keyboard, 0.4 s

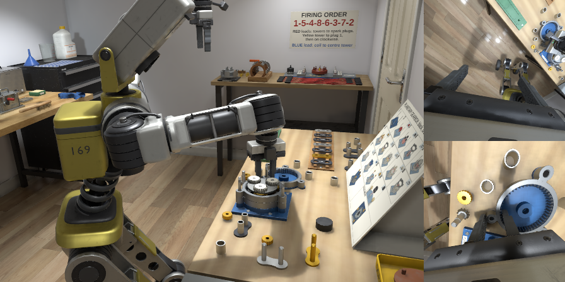R 156 521 1065, 0 100 0, 97 0 23, 35. L -33 137 1342, 0 100 0, 24 0 -97, 110. Base. Camera 1366, -1 35 94, 100 3 0

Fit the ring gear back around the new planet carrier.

R> r8 x35
